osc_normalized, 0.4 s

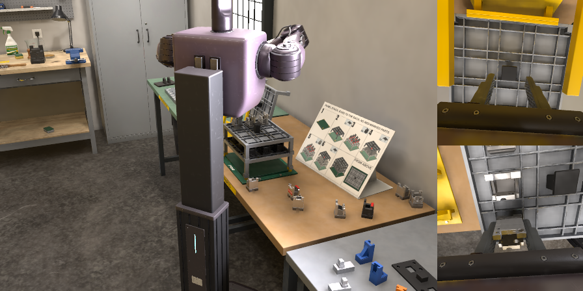R 401 116 204, 0 0 -100, -66 -75 0, 41. L 725 220 185, 66 -57 -49, 65 76 0, 50. Base. Camera -1256 -723 906, 79 45 -41, 49 -87 -2

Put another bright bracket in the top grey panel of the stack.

[0.003, 0.005, -0.092, -0.013, -0.006, -0.001, 0.58, 0.000, 0.000, 0.000, 0.000, 0.000, 0.000, 0.10, 0.000, 0.000, 0.000]
